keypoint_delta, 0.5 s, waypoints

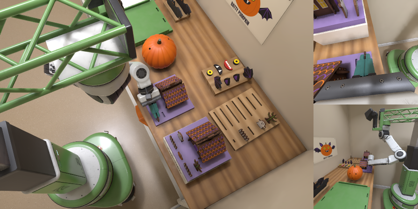R -7 1018 355, 32 71 -63, -89 0 -45, 5. Base. Camera 1076, 0 93 37, 100 0 0

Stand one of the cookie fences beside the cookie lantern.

R499504500514499507487499494
